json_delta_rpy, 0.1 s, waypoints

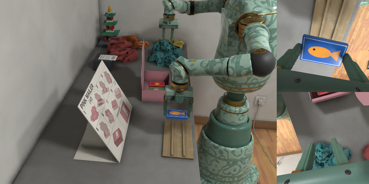R 407 -202 1041, 0 1 -100, 100 6 0, 36. L 341 455 955, 0 1 -100, -100 -1 0, 89. Base. Camera 394 1504 1659, 9 -86 -50, -99 -12 2

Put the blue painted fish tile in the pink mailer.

{"right": {"position": {"x": 1.2, "y": 0.1, "z": -0.3}, "rotation": {"roll": 0.1, "pitch": 0.0, "yaw": 0.0}}, "left": {"position": {"x": 21.5, "y": -98.2, "z": -10.0}, "rotation": {"roll": -0.3, "pitch": -0.2, "yaw": -0.2}, "grip": 0.71}, "base": {"forward": 0.1, "left": 0.0, "turn_left": 0.0}}
